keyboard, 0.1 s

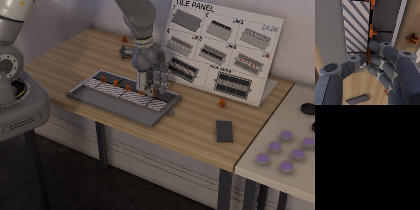R -33 848 1354, 12 99 3, 52 -9 85, 7, tips 0 -14 175, 30 11 177, 0 16 178, -30 12 176. Base. Camera 906, -1 56 83, 100 2 0

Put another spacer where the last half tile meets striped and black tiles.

> f4 w1 x7
